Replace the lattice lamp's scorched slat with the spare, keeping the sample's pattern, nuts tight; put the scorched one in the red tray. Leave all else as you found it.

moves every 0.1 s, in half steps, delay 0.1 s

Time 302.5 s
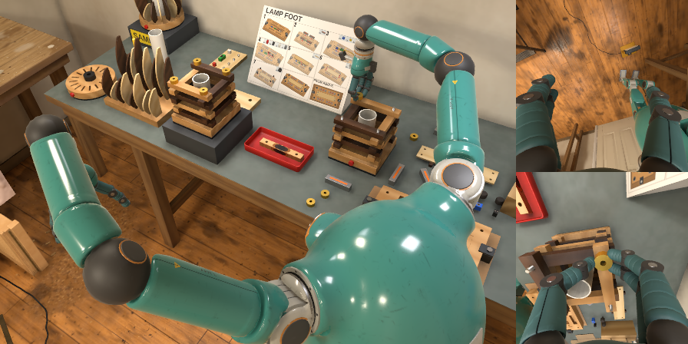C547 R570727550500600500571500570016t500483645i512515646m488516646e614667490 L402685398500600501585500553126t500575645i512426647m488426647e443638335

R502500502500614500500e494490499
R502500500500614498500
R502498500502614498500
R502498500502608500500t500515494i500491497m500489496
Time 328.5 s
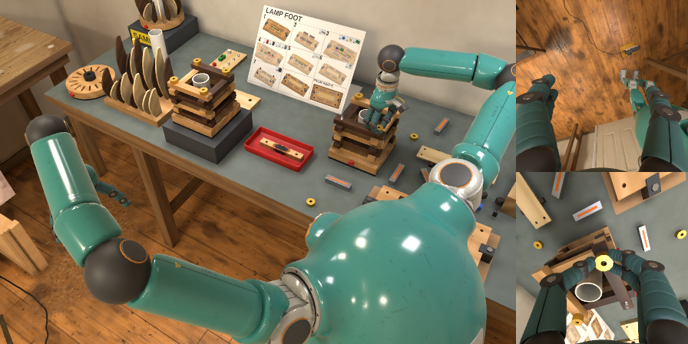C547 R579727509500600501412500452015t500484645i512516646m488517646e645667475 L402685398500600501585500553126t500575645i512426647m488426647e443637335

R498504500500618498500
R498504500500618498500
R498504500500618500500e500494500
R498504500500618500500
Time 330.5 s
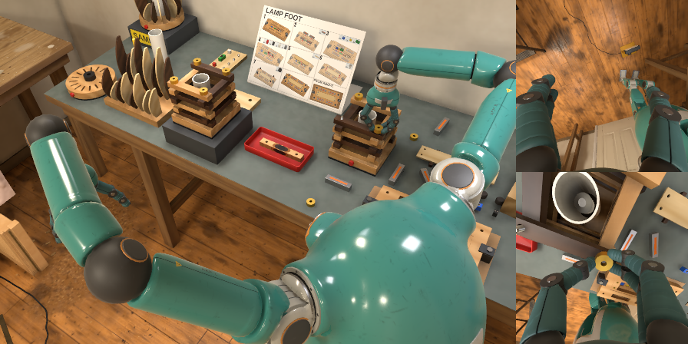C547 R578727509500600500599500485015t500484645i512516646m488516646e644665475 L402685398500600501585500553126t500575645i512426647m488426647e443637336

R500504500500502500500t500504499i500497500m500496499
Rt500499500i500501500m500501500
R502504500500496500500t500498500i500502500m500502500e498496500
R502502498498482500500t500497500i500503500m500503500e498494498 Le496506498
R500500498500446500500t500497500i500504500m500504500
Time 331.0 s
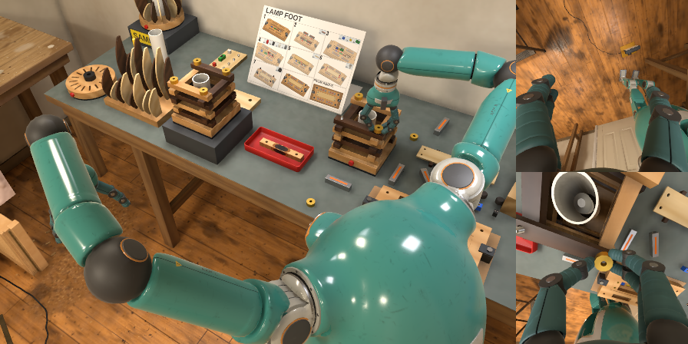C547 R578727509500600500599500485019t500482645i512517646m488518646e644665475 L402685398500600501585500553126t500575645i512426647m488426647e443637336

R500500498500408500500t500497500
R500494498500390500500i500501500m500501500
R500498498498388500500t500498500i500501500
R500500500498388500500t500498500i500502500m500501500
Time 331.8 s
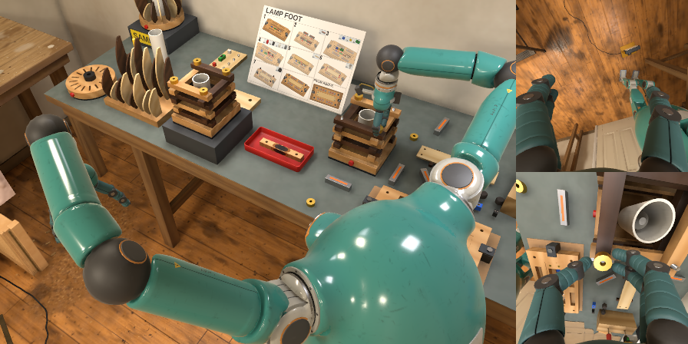C547 R578726509500600500530500595029t500476645i512522646m488523646e645665475 L402685398500600501585500553126t500575645i512426647m488426647e443638335

R500500500498388500500e500500498
R500500500500388502500
R502500500500388502500
R502502502500388500500
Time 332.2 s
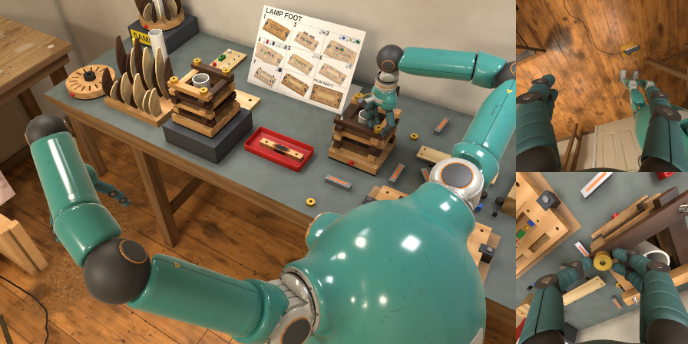C547 R578726509500600500450500587029t500476645i512523646m488523646e645666475 L402685398500600501585500553126t500575645i512426647m488426647e443637335

R500500502500388500500e498500500
R500500502498388500500
R500498502498386500500
R500502500500388500500
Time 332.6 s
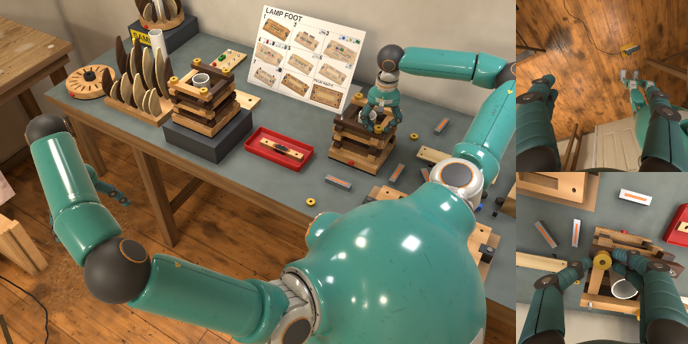C547 R579726509500600500402500521029t500476645i512523646m488523646e645666475 L402685398500600501585500553126t500575645i512426647m488426647e443637335

R500500500500388502500e502498500
R500500500500388500500
R500498502500388500500
R500502502498388500500
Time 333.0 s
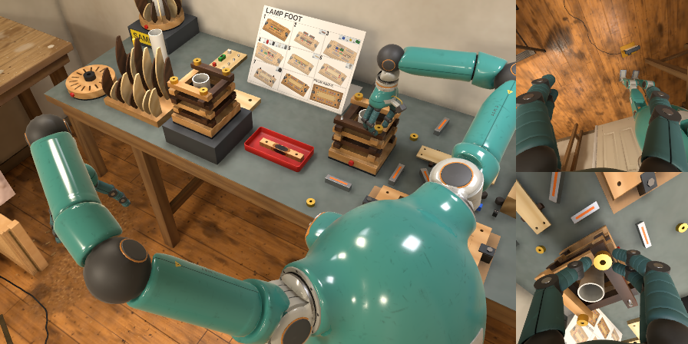C547 R579726509500600500419500441029t500476645i512523646m488523646e645666475 L402685398500600501585500553126t500575645i512426647m488426647e443637335

R500500502498388500500
R498500500500388502500e500498502
R498502500500388502500
R498502500500388500500
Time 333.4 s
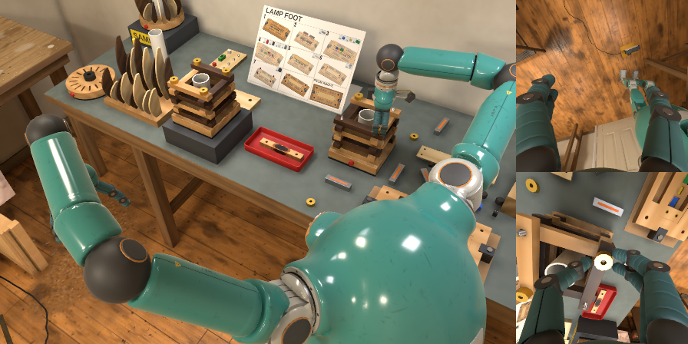C547 R579727509500600500490500401029t500476645i512523646m488523646e645667475 L402685398500600501585500553126t500575645i512426647m488426647e443637335

R498502500500394500500t500504500i500497500m500497500
R500504500500430500500t500512500i500489500m500489500
R500502500500468500500
Rt500501500i500499500m500499500
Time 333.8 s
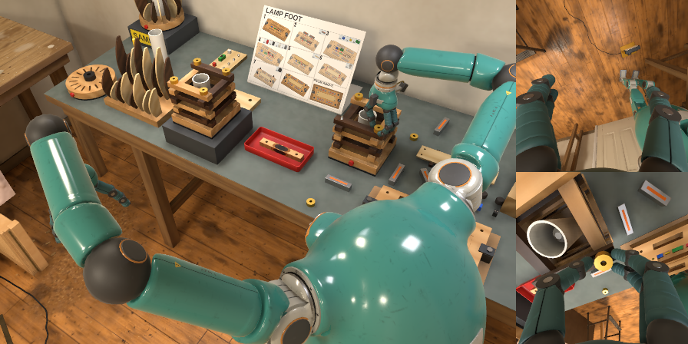C547 R578727509500600500557500418022t500481645i512519646m488519646e645668476 L402685398500600501585500553126t500575645i512426647m488426647e443637335

R500500500500510500500t500506496i500496497m500496497
R500502500500550500500t500514492i500490495m500491495
R502500500500588500500t500518491i500488495m500488495e502492500
R502498500500608500500t500516493
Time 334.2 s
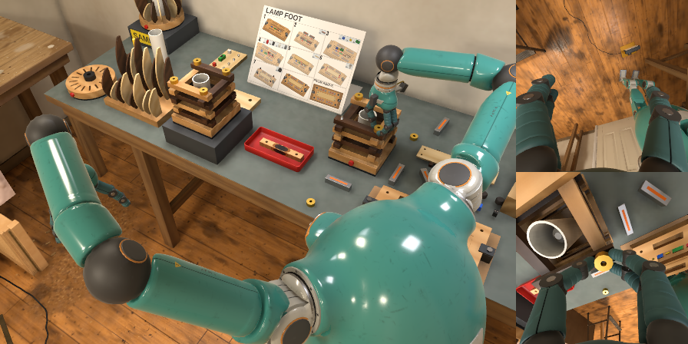C547 R578727509500600500547500412017t500483645i512517646m488517646e645668476 L402685398500600501585500553126t500575645i512426647m488426647e443637335

R500498498500614500500t500517493i500487496m500487496
R500498498500614500500
R500498498500614498500m500488496
R500498498500612498500e500492500
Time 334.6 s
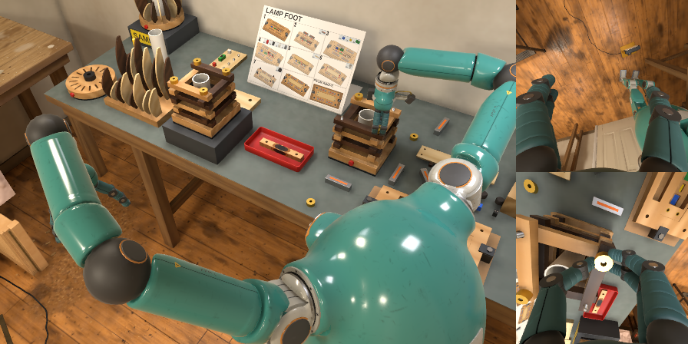C547 R579727509500600500467500406016t500483645i512516646m488516646e645667475 L402685398500600501585500553126t500575645i512426647m488426647e443638335

R500498498502614498500
R500498498502614500500
R498500500500614500500
R498498500500614500500
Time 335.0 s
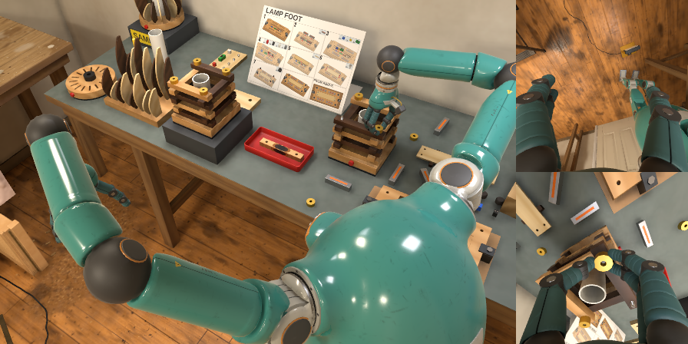C547 R579727509500600500408500462016t500483645i512516646m488516646e645666475 L402685398500600501585500553126t500575645i512426647m488426647e443637335

R498498500500614498500
R498500500502614498500e500494500
R498500500502614500500
R498498500502614500500
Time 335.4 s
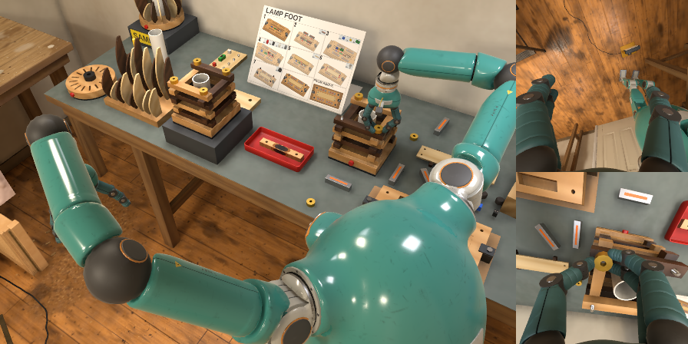C547 R579727509500600500410500544016t500483645i512516646m488516646e645666475 L402685398500600501585500553126t500575645i512426647m488426647e443637335

R498498500500614500500
R498500502500614498500
R498500502500614498500e498492502
R498498502500614500500
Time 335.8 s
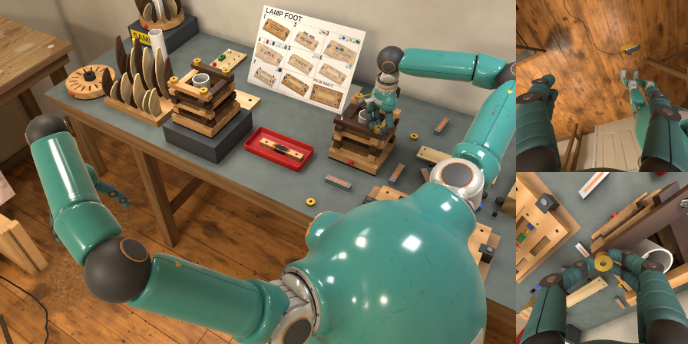C547 R579727508500600500473500596016t500483645i512516646m488516646e645666475 L402685398500600501585500553126t500575645i512426647m488426647e443637336

R498500502502614500500
R500500502500614500500
R500498502500614498500
R500500502500614498500
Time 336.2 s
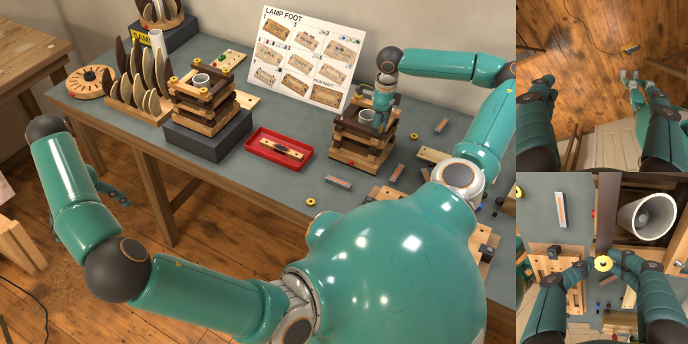C547 R578727508500600500555500584016t500483645i512516646m488516646e645665475 L402685398500600501585500553126t500575645i512426647m488426647e443637336

R500500502502614498500
R500498502502612500500e498492498 Le500502500
R500500502500606500500t500513495i500491497m500491497
R500500502500570500500t500505498i500497499m500497499
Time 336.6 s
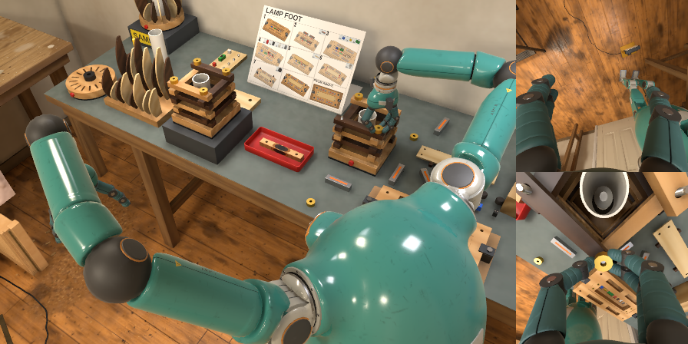C547 R578727509500600500599500515016t500483645i512516646m488516646e644665475 L402685398500600501585500553126t500575645i512426647m488426647e443637336

R502498500500528500500t500499500i500501500m500501500
Rt500498500i500502500m500502500
R500500500t500497500i500503500m500503500
Rt500497500i500504500m500504500
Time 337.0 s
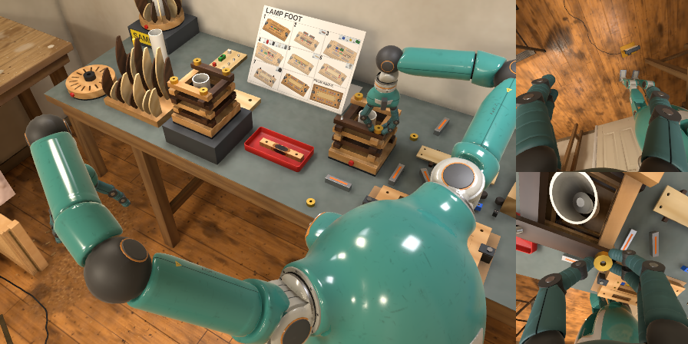C547 R578727509500600500599500483020t500481645i512518646m488518646e644665475 L402685398500600501585500553126t500575645i512426647m488426647e443637336

Rt500497500
hold
R500500500500496500500t500498500i500502500
R500498500500490500500m500501500
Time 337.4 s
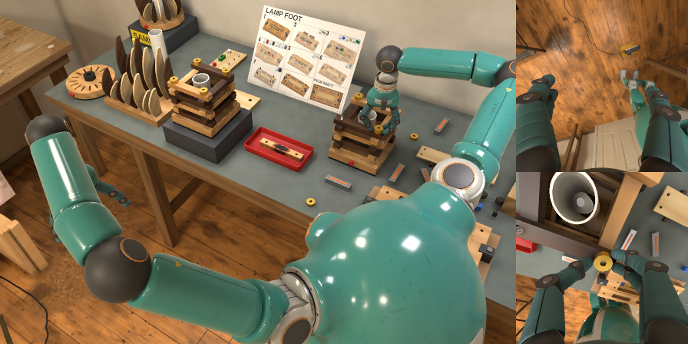C547 R578727509500600500599500484027t500478645i512521646m488521646e644665475 L402685398500600501585500553126t500575645i512426647m488426647e443637336

R500498500500458500500
R500498498500418500500t500499500m500501500
R500498498500396500500
R500498498500388500500
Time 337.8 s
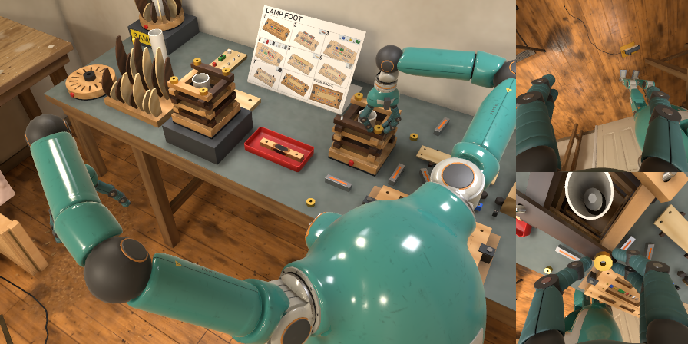C547 R578727509500600500599500516029t500476645i512522646m488522646e644665475 L402685398500600501585500553126t500575645i512426647m488426647e443637336

R500498498498386500500e502496500
R502500498498388500500 Le496504500
R502500500500388502500
R502502500498388502500
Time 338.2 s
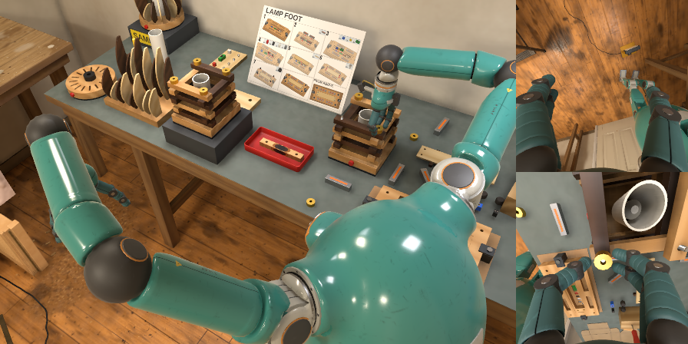C547 R578726509500600500555500584030t500476645i512523646m488523646e645665475 L402685398499600501585500553126t500575645i512426647m488426647e443637335

R500496500500388502500e500498498
R500500500500388500500
R502500500500388500500
R502502500498388500500
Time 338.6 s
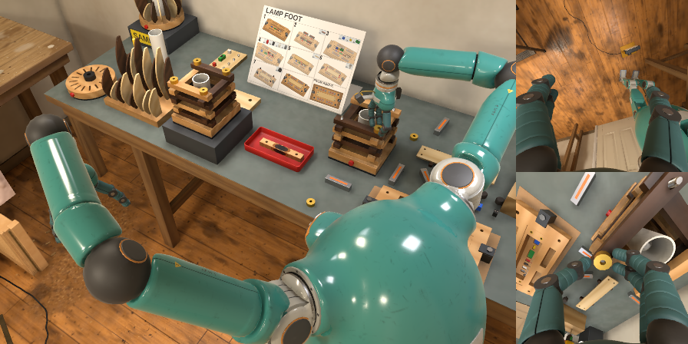C547 R578726509500600500474499597030t500476645i512523646m488523646e645665475 L402685398500600501585500553126t500575645i512426647m488426647e443637335

R502500502500388500500
R500498502500388502500e500498500
R500500500498388502500
R500498500500388500500
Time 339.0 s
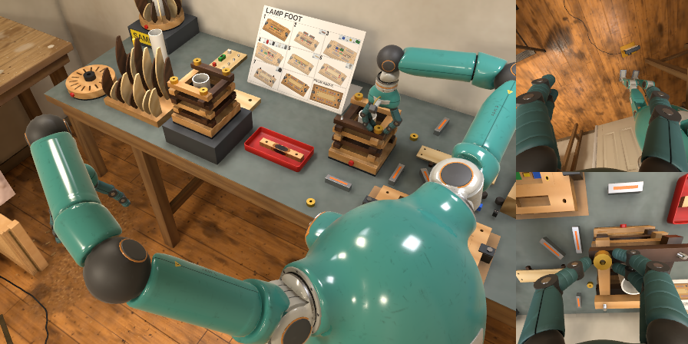C547 R579727509500600500411500546030t500476645i512523646m488523646e645666475 L402685398500600501585500553126t500575645i512426647m488426647e443637335

R500502502500388500500
R500500502500388500500
R500500502500388500500e500496502
R500500500500388500500
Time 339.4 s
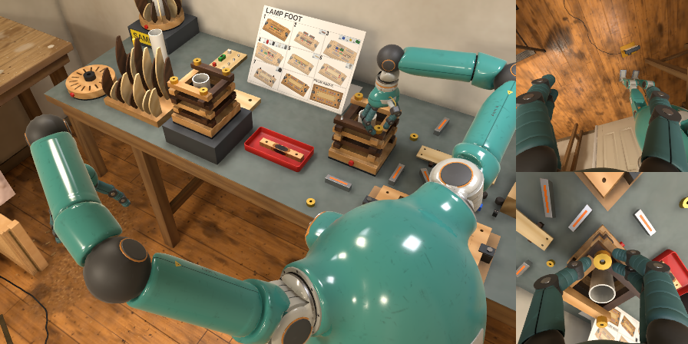C547 R579727509500600500406500465030t500476645i512523646m488523646e645667475 L402685398500600501585500553126t500575645i512426647m488426647e443637335

R498498500498388500500
R500498502498388500500
R500502502500388502500
R498502500500388502500
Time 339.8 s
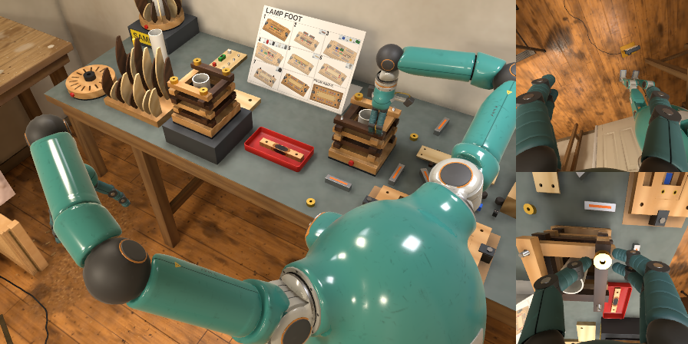C547 R579726509500600500463500407030t500476645i512523646m488523646e645667475 L402685398500600501585500553126t500575645i512426647m488426647e443637335

R498502500500388500500e500496502
R498502500500390500500t500501500i500499500m500499500
R498502500500418500500t500510500i500490500m500491500
R500500500500456500500t500512500i500489500m500489500
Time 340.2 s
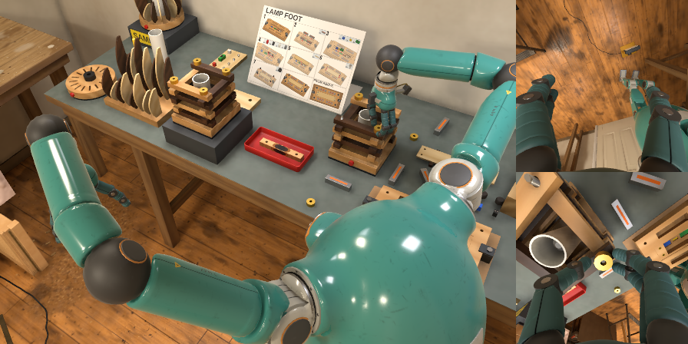C547 R578727509500600500544500410030t500476645i512522646m488522646e645667475 L402685398500600501585500553126t500575645i512426647m488426647e443638335

Rt500503500i500499500m500499500
R500500500500502500500t500503498i500498498m500499499
R500502500500536500500t500508495i500493496m500495497
R502500500500580500500t500510495m500493497
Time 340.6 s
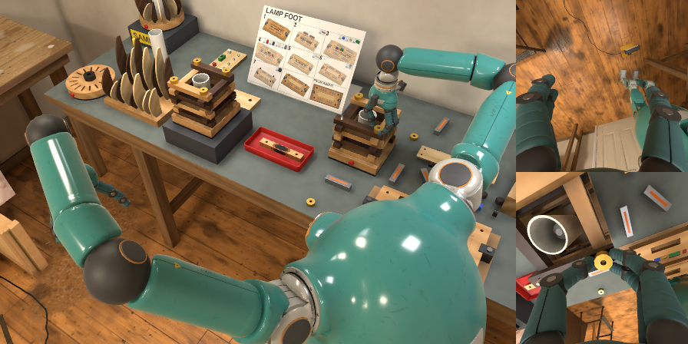C547 R578727509500600500560500420019t500482646i512518647m488518647e645667476 L402685398500600501585500553126t500575645i512426647m488426647e443638335

R502498500500606500500t500512495i500490497m500490497
R502498500500612500500
R500498500500614498500e502492500
R500498498500614498500m500492497
